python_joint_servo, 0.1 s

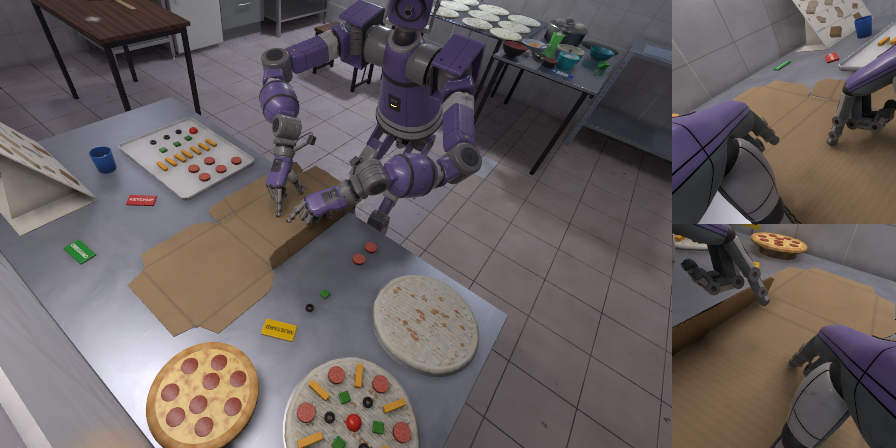R joints 102 27 -90 82 57 -43 65, 615 16 13, -8 37 -93, 99 16 -2, 74, tips 15 -13 122, 15 107 123, 6 44 74, -10 40 66. L joints 87 38 -57 78 75 -49 4, 652 123 53, 4 -30 -95, -88 44 -18, 76, tips 10 16 121, 15 -106 123, 6 -43 74, -10 -40 66. Torso joints 407. Base. Camera 1192 542 759, -59 -36 -72, -62 77 12
right.servo_j([1.784, 0.467, -1.571, 1.436, 1.001, -0.754, 1.126])
right.gripper.move(0.074)
right.move_thumb(0.015, -0.013, 0.122)
right.move_index(0.015, 0.107, 0.123)
right.move_middle(0.006, 0.044, 0.074)
right.move_ring(-0.010, 0.040, 0.066)
left.servo_j([1.512, 0.665, -0.986, 1.358, 1.303, -0.847, 0.075])
left.gripper.move(0.076)
left.move_thumb(0.010, 0.016, 0.121)
left.move_index(0.015, -0.106, 0.123)
left.move_middle(0.006, -0.043, 0.074)
left.move_ring(-0.010, -0.040, 0.066)
torso.move(0.407)
base.move(0.000, 0.000, 0.000)

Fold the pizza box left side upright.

right.servo_j([1.771, 0.460, -1.579, 1.417, 1.005, -0.751, 1.123])
right.gripper.move(0.059)
right.move_thumb(0.014, -0.008, 0.123)
right.move_index(0.012, 0.097, 0.126)
left.servo_j([1.494, 0.630, -0.998, 1.345, 1.272, -0.821, 0.099])
left.gripper.move(0.060)
left.move_thumb(0.020, 0.009, 0.124)
left.move_ring(-0.010, -0.040, 0.065)
base.move(0.000, 0.000, -0.001)
